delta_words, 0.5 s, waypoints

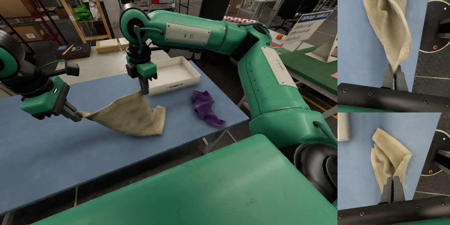R -92 295 337, -4 100 -4, 64 0 -77, 3. L -301 300 215, 8 100 3, 27 1 -96, 4. Base. Head -20 52. Camera 535, 0 79 61, 100 0 0

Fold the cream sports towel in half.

R left 12 up 32 near 20 cw 12 close 3 L left 33 up 35 near 3 ccw 4 close 4 B500500500
